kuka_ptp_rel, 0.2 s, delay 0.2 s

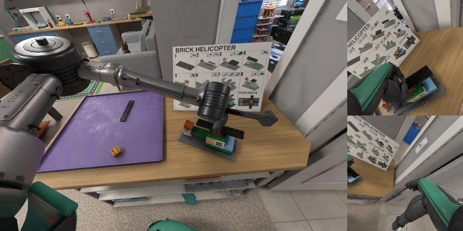R joints 76 79 -13 129 -89 107 -137, 388 -302 357, 0 0 -100, 100 -1 0, 96, tips 15 -12 123, 21 106 124, 4 106 125, -13 107 122, -28 104 102. L joints 112 33 -105 120 54 -74 90, 486 15 98, 0 -1 -100, -100 9 0, 0, tips 18 -39 103, 19 -54 104, 6 -43 71, -10 -41 63, -21 -40 57. Torso joints 167. Base. Camera 178 33 460, 63 30 -71, 36 -93 -8

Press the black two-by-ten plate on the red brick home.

R: PTP_REL {A1 -0.03, A2 0.09, A3 0.08, A4 0.11, A5 0.10, A6 -0.02, A7 0.08}
L: PTP_REL {A1 0.49, A2 0.31, A3 0.64, A4 0.27, A5 0.84, A6 -0.43, A7 -0.47}
L: GRIP(1.4)
L: SET_thumb({thumb_x 0.5, thumb_y 2.0, thumb_z 0.4})
L: SET_index({index_x -0.4, index_y -1.1, index_z 0.3})
L: SET_middle({middle_x 0.0, middle_y -0.1, middle_z 2.1})
L: SET_ring({ring_x 0.0, ring_y 0.0, ring_z 1.9})
L: SET_little({little_x 0.4, little_y 0.0, little_z 1.5})
